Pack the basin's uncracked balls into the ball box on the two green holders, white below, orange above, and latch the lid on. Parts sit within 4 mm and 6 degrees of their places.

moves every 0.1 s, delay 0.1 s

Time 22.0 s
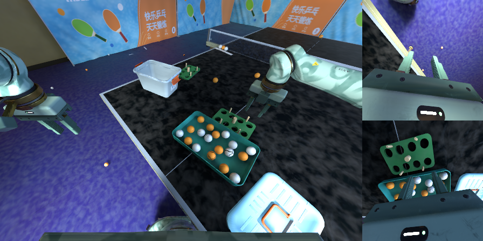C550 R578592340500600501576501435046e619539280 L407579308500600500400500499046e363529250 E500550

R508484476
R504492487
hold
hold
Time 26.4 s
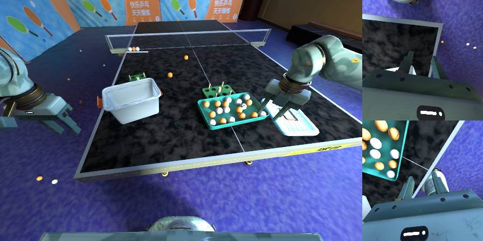C550 R581584329500600500576500435046e625535271 L407579308500600500400500499046e363529250 E500550

B500505496
B501504498
B501508499
B502516499
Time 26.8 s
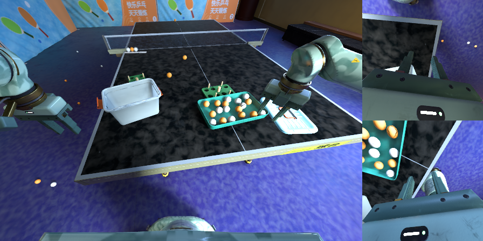C550 R581585329500600500576500435046e625536272 L407579308500600500400500499046e363529250 E500550

B502525498
B503533496
B505540495
B506546495
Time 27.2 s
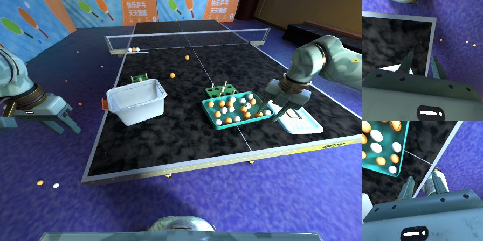C550 R581585329500600500576500435046e625536272 L407579308500600500400500499046e363529250 E500550

B506551494
B506556494
B507560493
B507563493
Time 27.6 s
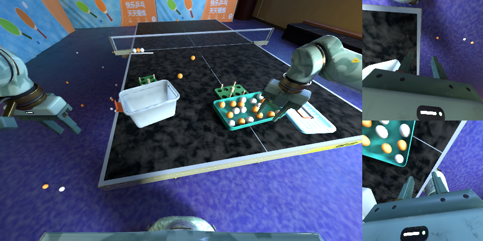C550 R581585329500600500576500435046e625536272 L407579308500600500400500499046e363529250 E500550

B507565493
B507566493
B508565492
B508564492
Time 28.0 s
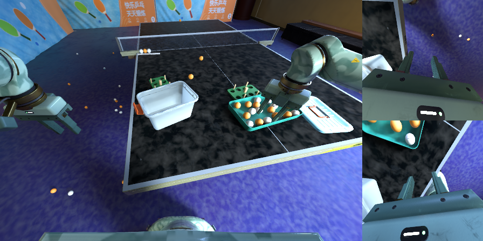C550 R581584329500600500576500435046e625536272 L407579308500600500400500499046e363529250 E500550

B507562493
B506558494
B506554494
B506549494
